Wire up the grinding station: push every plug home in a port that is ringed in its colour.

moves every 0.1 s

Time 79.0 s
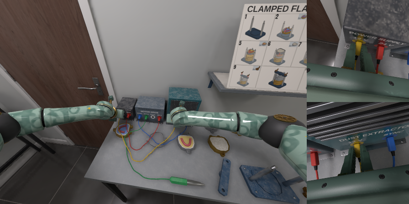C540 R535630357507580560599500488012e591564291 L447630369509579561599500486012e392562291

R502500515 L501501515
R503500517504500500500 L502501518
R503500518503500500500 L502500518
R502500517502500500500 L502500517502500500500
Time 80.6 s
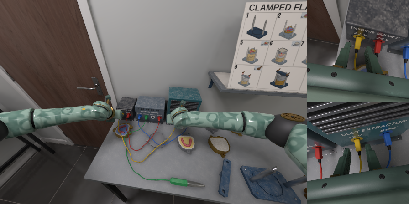C540 R534624350507579561599500488032e593562289 L447624363509578562599500486032e388560286

R495466469e511479499 L496466468
R495462466500500500511e510475500 L496462466499499500511
R495457466 L496457466
R496454467500501500516 L496454467500500500507
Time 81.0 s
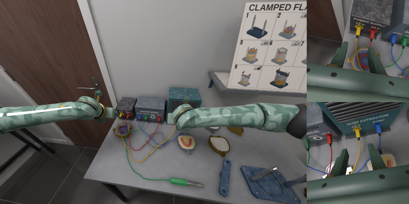C540 R532610338507579561599500489043e598552289 L445609350508578562599500487043e380553279

R496456471 L496457471e486479482
R496463475 L497464475
R497474483 L498474483
R498484490 L499485490
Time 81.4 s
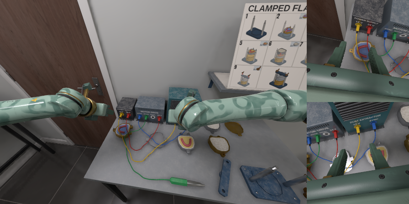C540 R531594327507579561599500488050e598541289 L443593339509578562599500487050e375546272

R500492496 L500493495
R500498498499500500503 L500497498499500500503
hold
hold
